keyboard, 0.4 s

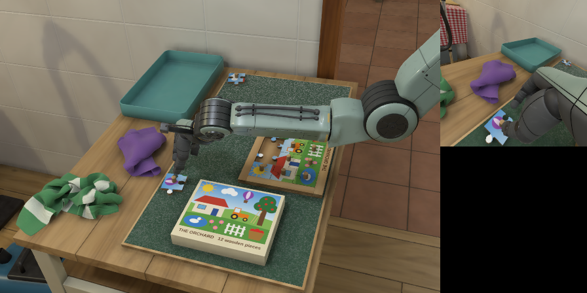R -155 769 907, -36 93 -4, -11 0 99, 16, tips 19 31 149, 20 81 150, 8 52 90, -13 48 79. Camera 1674, -4 62 78, 100 6 0

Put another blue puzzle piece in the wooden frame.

> a8 f25 s1 j3
